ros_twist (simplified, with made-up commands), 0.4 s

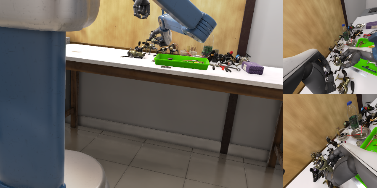R 913 -223 882, 45 77 -44, 71 -61 -35, 23, tips 21 45 176, 34 89 178, 8 89 178, -15 61 79, -31 59 72. L 884 -130 1009, -14 -5 -99, -88 47 10, 5, tips 25 -46 155, 26 -82 157, 9 -63 92, -15 -59 82, -31 -58 74. Camera -987 -665 1040, 93 24 -28, 27 -96 8

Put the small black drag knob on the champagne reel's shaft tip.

right_twist: {linear: {x: -0.016, y: 0.000, z: 0.013}, angular: {x: 0.18, y: -0.53, z: 0.10}}
right_gripper: {position: 0.008}
right_thumb: {thumb_x: 0.000, thumb_y: 0.000, thumb_z: 0.000}
right_index: {index_x: 0.000, index_y: 0.000, index_z: 0.000}
right_middle: {middle_x: 0.000, middle_y: 0.000, middle_z: 0.000}
right_ring: {ring_x: 0.000, ring_y: 0.000, ring_z: 0.000}
right_little: {little_x: 0.000, little_y: 0.000, little_z: 0.000}
left_twist: {linear: {x: 0.022, y: -0.052, z: 0.009}, angular: {x: 0.00, y: 0.00, z: 0.00}}
left_gripper: {position: 0.000}
left_thumb: {thumb_x: 0.000, thumb_y: 0.000, thumb_z: 0.000}
left_index: {index_x: 0.000, index_y: 0.000, index_z: 0.000}
left_middle: {middle_x: 0.000, middle_y: 0.000, middle_z: 0.000}
left_ring: {ring_x: 0.000, ring_y: 0.000, ring_z: 0.000}
left_little: {little_x: 0.000, little_y: 0.000, little_z: 0.000}
